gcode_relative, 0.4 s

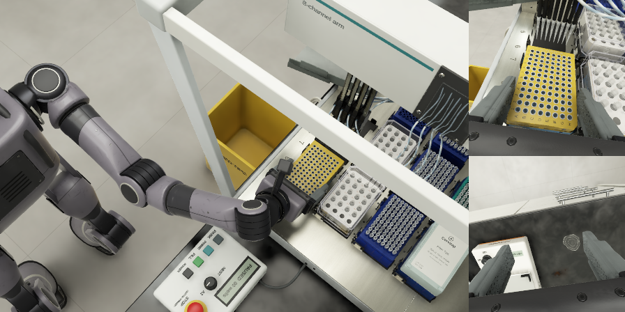R 486 -363 152, 0 0 -100, 0 100 0, 94. L 599 471 39, 1 84 -54, 100 0 1, 83. Camera 770 51 1041, -29 33 -90, 76 65 -1

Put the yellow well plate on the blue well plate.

T2 G91 G1 X0.0 Y0.1 Z-0.5 A-0.1 B0.6 C0.1 S94.0
